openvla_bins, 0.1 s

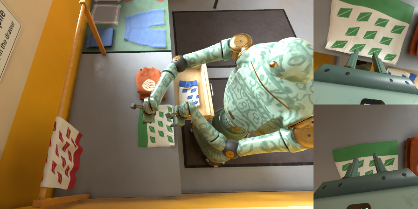R -74 84 1065, -24 41 88, -6 -91 40, 42. L 91 104 1087, -34 40 85, -2 -91 42, 40. Base. Camera 1896, -1 -41 -91

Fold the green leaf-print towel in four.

126 132 133 127 130 130 99 127 130 131 128 128 128 100 128 128 128
